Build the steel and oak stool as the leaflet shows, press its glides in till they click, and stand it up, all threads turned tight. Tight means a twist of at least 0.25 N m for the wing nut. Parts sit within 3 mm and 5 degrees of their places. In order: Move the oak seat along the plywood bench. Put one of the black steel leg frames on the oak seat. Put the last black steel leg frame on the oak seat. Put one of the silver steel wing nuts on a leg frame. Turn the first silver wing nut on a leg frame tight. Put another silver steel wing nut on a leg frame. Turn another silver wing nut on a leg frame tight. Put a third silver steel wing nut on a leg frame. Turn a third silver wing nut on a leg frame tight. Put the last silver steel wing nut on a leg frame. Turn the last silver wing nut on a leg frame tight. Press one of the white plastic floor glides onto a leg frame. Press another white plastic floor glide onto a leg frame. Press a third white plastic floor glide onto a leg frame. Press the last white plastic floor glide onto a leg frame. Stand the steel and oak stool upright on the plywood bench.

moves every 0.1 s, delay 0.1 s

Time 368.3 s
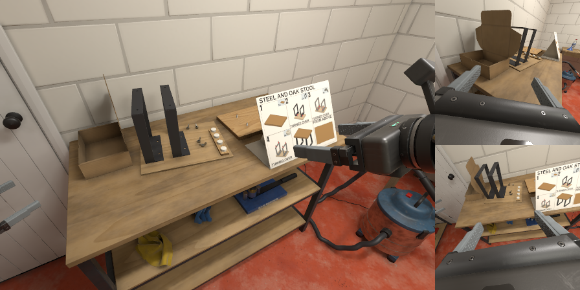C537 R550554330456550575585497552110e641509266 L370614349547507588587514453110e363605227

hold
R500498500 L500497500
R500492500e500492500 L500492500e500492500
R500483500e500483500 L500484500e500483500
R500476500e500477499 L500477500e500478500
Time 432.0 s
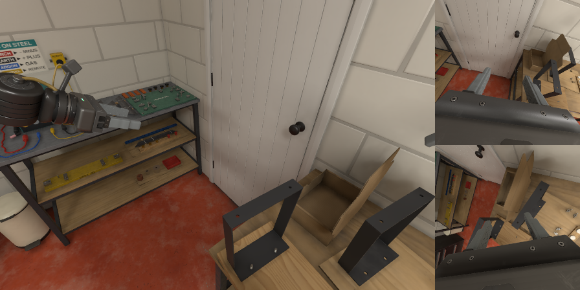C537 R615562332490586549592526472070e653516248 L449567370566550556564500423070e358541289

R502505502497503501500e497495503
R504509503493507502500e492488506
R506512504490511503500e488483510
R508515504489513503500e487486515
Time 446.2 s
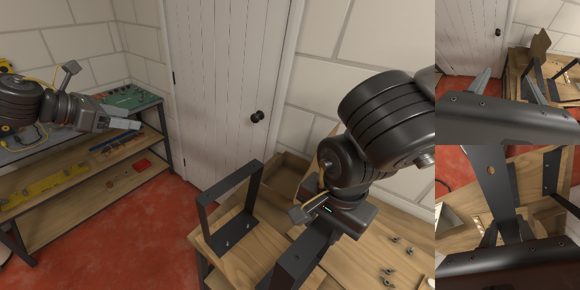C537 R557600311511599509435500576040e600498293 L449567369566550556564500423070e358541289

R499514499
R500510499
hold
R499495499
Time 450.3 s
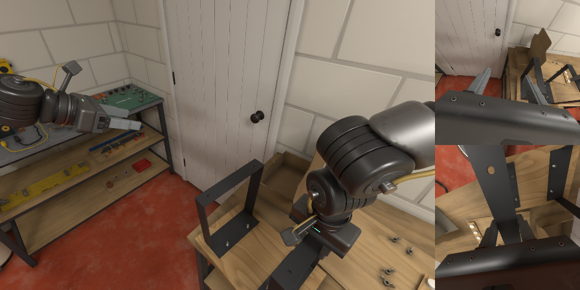C537 R557616312510599509434500575040e598510301 L449568369566550556564500423070e357541288

hold
hold
R500500499500500500526 L502500506499495500482
R500497499 L505500515498490501500
R500485499 L509500523497486501500
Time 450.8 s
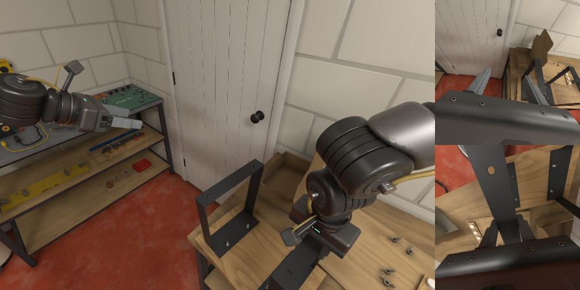C537 R557616312510599509434500575044e599510302 L450568373562551559569499428061e360540292

R500471499 L511500528497483501500
R501460499500501501500 L511500529497482501500
R502455498500502502504e512469471 L510500528496481502500
R505461499501506505500 L510500528496481502500
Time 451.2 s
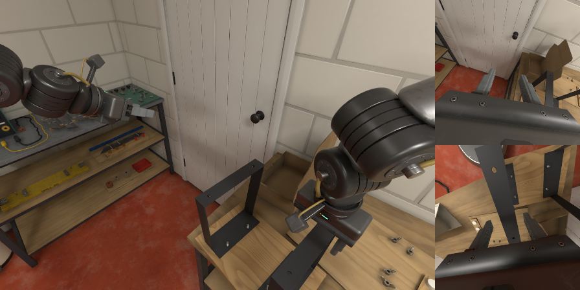C537 R557600312509599509435499576070e602499293 L454568385545556570585497448052e370532304

R509470500501510508500 L511499529497481501500e539475530
R513479503501512510500 L511500529497481501500
R515484504501514512500 L511500529496481502500
R515486504501515513500 L511500528496481502500
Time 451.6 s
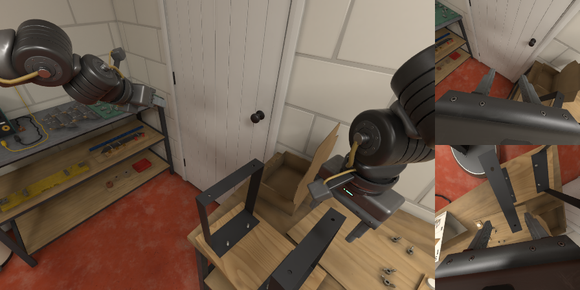C537 R561589313497599511450489586070e617497282 L459568397524560576596496473052e387522317

R515486503501515512500 L510500527496481502500
R514485503501515512500 L509501527496481502500
R514485503502515512500 L509501527496481501500
R514485504502515512500 L509501527497481501500
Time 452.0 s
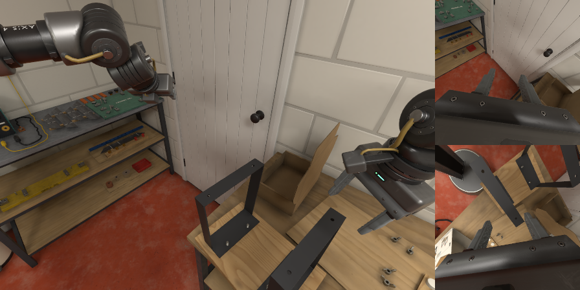C537 R567583314481597515473480594070e632502271 L463568409501565576600497500052e409517327

R514486504502515512500e527511473 L509501525497482502500
R515487504501515512500 L508500520497486502500
R515487504501515512500 L505500514498490501500
R514487504502515512500 L501500506499494500500
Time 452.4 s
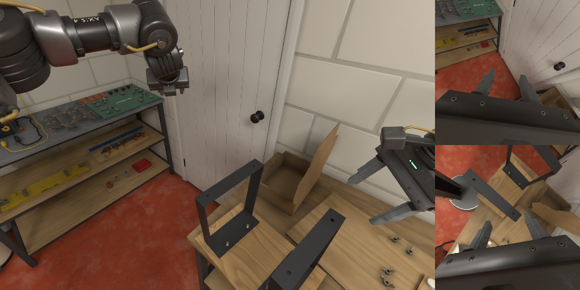C537 R573579316470593521495476597070e640506262 L466568417486568572598500520052e425516331

R514488504502515512500
R514489503502515512500
R514489504502515512500 L499500500
R515490505501515513500
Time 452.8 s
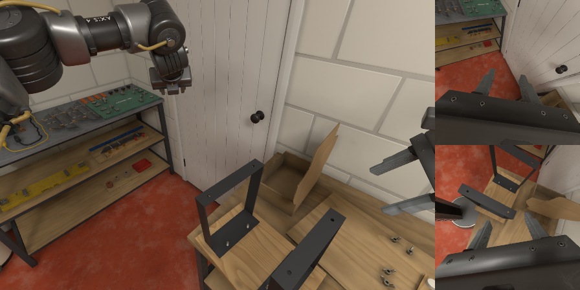C537 R579574318460586532521475594070e651514252 L466568418483568571597500523052e431516332

R517491505501515513500
R517492505502515512500
R516492505502515512500
R515492504502515512500
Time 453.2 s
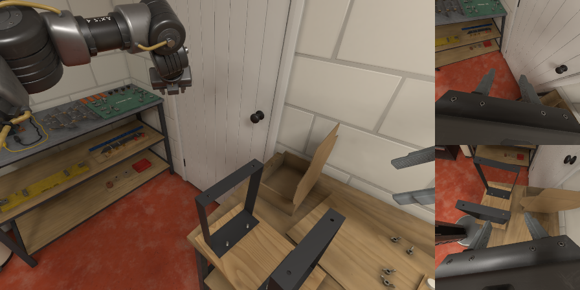C537 R587570320452576544549481585070e658525239 L466569418483568571597500523052e430516332

R516492504502515512500
R516492505501515512500
R517493505501515512500
R517493505502515512500
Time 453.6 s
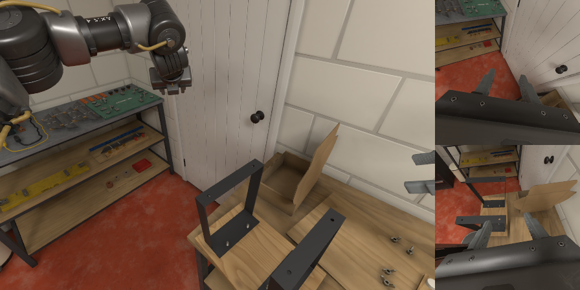C537 R594566322451566557569490572070e661534231 L466569418483568571597500523052e430516332

R517493505502515512500
R513494503501512510500
R509496502501508506500
R504498501501504503500
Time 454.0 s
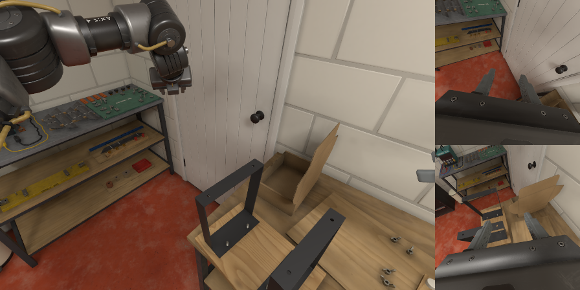C537 R600564324453558566581499558070e663540225 L466568418483568571597500523052e430516332

R501500501
hold
R500500500
hold
hold
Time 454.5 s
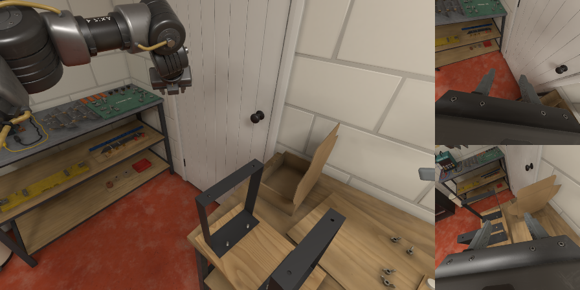C537 R600564324453557567582500557070e663540225 L466569418483568571597500523052e430516332

L501499499
R499500501
hold
hold
hold
